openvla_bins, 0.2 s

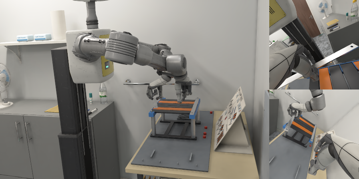R 233 57 1331, 7 97 23, 46 -23 86, 19, tips 16 26 122, 17 76 123, 7 47 80, -11 43 71. L 124 61 1666, 2 94 33, 100 -1 -1, 6, tips 17 -35 123, 19 -67 124, 7 -49 68, -11 -47 60. Base. Camera 687, -6 -97 -23

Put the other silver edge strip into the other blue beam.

128 128 128 128 128 128 47 128 128 128 128 128 128 128 128 128 128 128 128 138 125 165 131 157 137 0 128 128 128 128 128 128 128 128 128 128 128 128 128 128 128
